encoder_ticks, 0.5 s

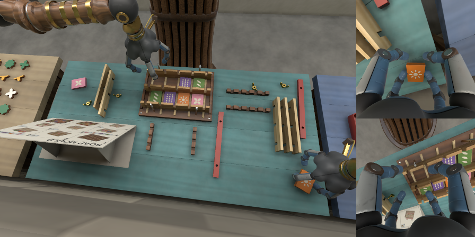R joints 51 65 -117 142 56 -90 71, 346 -94 958, -4 7 -100, 91 41 -1, 95, tips 0 -57 179, 57 0 179, 0 57 178, -58 0 179. L joints 55 81 -121 61 97 -58 -63, 723 576 847, 0 0 -100, -34 94 0, 65, tips 0 39 177, 38 0 177, 3 -46 178, -46 3 178. Torso joints 462. Base. Camera 804 115 1604, -32 -9 -94, -11 99 -6
2634,2791,712,3665,2680,1024,2859,95,0,-57,179,57,0,179,0,57,178,-58,0,179,2673,2966,671,2747,3151,1388,1330,65,0,39,177,38,0,177,3,-46,178,-46,3,178,462,0,0,2048

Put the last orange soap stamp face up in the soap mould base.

2909,2880,666,3686,2694,1082,2863,95,0,-58,179,57,0,179,0,58,178,-58,0,179,2720,3061,677,2919,3144,1367,1455,50,0,40,178,38,0,177,0,-41,177,-41,0,177,462,0,0,2048
